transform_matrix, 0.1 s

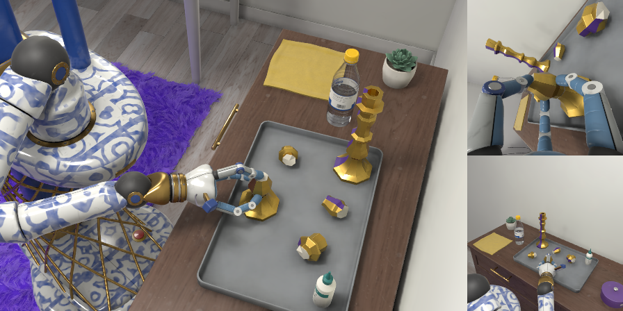R 503 175 884, 59 79 -18, -13 -13 -98, 43, tips 0 -30 146, 25 14 146, -26 15 146. Base. Camera 939 -371 1835, -42 47 -77, 74 67 0
matrix: 0.800 -0.131 0.586 0.503 -0.599 -0.128 0.790 0.175 -0.028 -0.983 -0.181 0.884; gripper: 0.043; thumb: 0.000 -0.030 0.146; index: 0.025 0.014 0.146; middle: -0.026 0.015 0.146
base: 0.000 0.000 0.000

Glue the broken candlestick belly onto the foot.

matrix: 0.800 -0.131 0.585 0.502 -0.599 -0.128 0.790 0.176 -0.029 -0.983 -0.180 0.883; gripper: 0.028; thumb: 0.000 -0.020 0.143; index: 0.020 0.009 0.144; middle: -0.017 0.005 0.142
